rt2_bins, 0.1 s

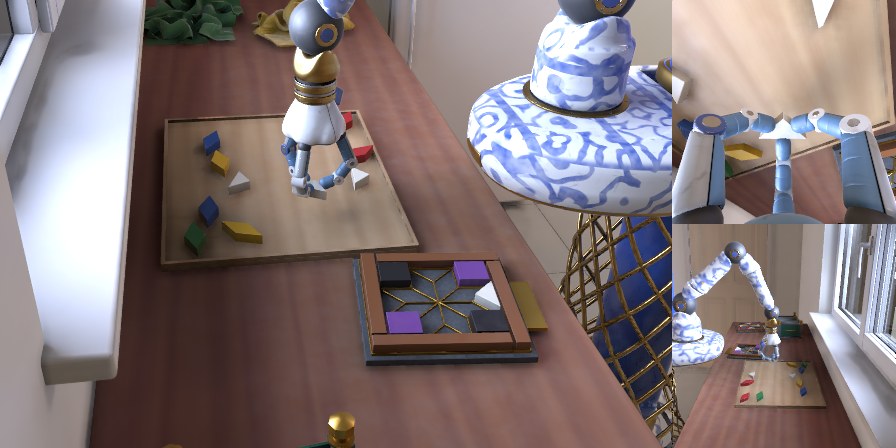R 471 20 59, 1 0 -100, -51 86 -1, 20, tips 0 -19 132, 15 8 133, -15 8 132. Base. Camera 640 1050 667, -17 -82 -54, -98 18 3

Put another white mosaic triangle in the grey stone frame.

0 121 146 128 128 128 133 246 128 128 128 128 128 128 128 128 128 128 128 128
